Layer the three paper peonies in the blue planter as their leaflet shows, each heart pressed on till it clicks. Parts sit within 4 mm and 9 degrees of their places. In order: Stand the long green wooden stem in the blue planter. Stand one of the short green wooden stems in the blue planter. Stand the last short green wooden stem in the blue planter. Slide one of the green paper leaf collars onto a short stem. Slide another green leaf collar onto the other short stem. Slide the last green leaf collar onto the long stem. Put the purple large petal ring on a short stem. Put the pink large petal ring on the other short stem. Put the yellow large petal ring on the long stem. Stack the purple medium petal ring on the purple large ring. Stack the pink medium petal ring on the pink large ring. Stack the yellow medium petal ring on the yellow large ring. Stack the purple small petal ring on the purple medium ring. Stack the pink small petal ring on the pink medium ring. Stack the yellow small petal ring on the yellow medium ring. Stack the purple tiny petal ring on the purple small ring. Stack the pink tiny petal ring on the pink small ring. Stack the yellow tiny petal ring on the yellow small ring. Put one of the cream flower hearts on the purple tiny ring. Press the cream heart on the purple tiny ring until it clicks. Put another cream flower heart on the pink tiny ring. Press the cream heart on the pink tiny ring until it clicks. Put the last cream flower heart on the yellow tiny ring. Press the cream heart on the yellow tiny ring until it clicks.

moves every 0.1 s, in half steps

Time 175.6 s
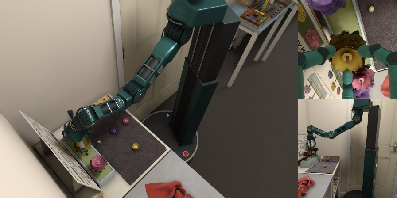C555 R435758365500600500600500492043t500471652i525514652m473516652e496719411

Rt500501500i499500500m501500500
Rt500499500i501500500m499500500
Rt500498500i501501500m499501500
Rt500497500i502501500m498501500
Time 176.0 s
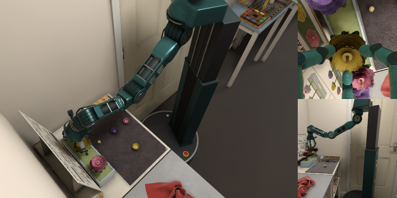C555 R435758365500600500600500492048t500469652i527515652m471517652e496719411

Rt500497500i502501500m498501500
Rt500493500i507504500m494503500
Rm496503500
Rt500495500
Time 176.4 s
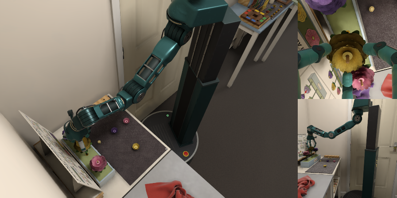C555 R435758365500600500600500492060t500462652i533519652m466519652e496719411

hold
hold
hold
R503474505t500502500i498499500m502499500
R510454512t500504500i496497500m504498500
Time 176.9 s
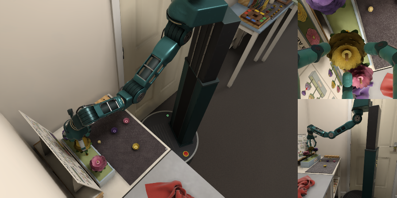C555 R436755366500600500600500492060t500462652i533519652m467519652e496719411

R532466536t500504500
R554498560t500504500i496497500m504498500
R559534569t500504500i496498500m504498500
R551560566t500504500m504498500
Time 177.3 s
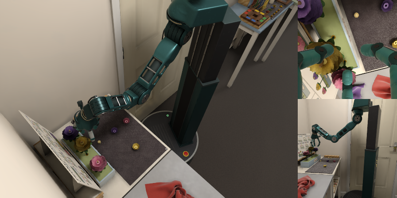C555 R445755376499600499600501492051t500466652i529516652m471517652e501730417

R546576563i496498499m504498499
R543580558i499500500m501499500
R539582557t500502500i497498499m503498499
R539584557t500505499i493496498m507496498
